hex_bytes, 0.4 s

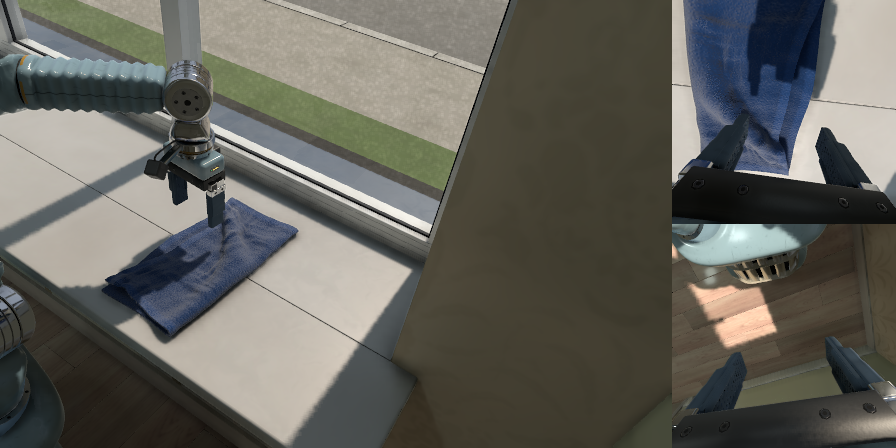R -331 500 152, 0 100 0, 65 0 76, 94. L -177 565 669, 0 100 0, -82 0 58, 80. Camera 1311, 8 65 76, 99 -13 0

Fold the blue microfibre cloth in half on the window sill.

8018018008008007FF00081881E8318067F281C262
